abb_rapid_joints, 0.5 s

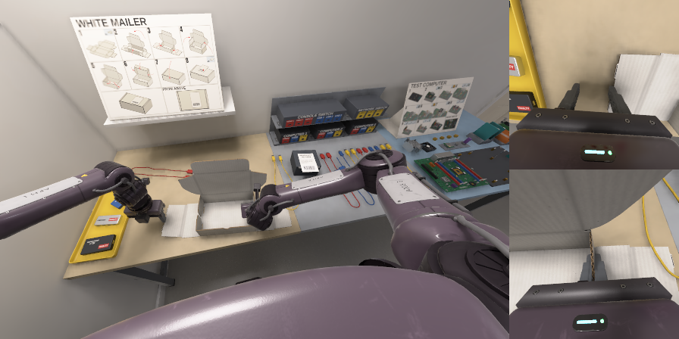R joints 64 33 -108 106 -40 -65 146, 459 -87 19, 62 -6 -79, -9 -100 0, 3. L joints 78 52 -106 90 -68 -13 120, 471 314 34, 2 10 -99, -13 -99 -10, 55. Torso joints 834. Base. Camera 127 -13 689, 61 -14 -78, -22 -98 0
T_ROB_R: MoveAbsJ [63.7,33.2,-108.0,106.0,-40.0,-65.1,146.4], vmax, fine, tool0;
T_ROB_R: g_MoveTo 2.6;
T_ROB_L: MoveAbsJ [78.3,51.7,-105.5,89.8,-68.1,-12.5,120.3], vmax, fine, tool0;
T_ROB_L: g_MoveTo 54.5;
Set_torso [833.9];
Set_base [0.0,0.0,0.0];

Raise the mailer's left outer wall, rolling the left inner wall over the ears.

T_ROB_R: MoveAbsJ [64.1,32.5,-109.7,104.8,-37.9,-64.3,145.6], vmax, fine, tool0;
T_ROB_R: g_MoveTo 3.7;
T_ROB_L: MoveAbsJ [80.9,51.9,-102.3,94.5,-73.2,-10.5,124.6], vmax, fine, tool0;
T_ROB_L: g_MoveTo 56.1;
Set_torso [833.0];
Set_base [-0.1,-0.2,0.0];
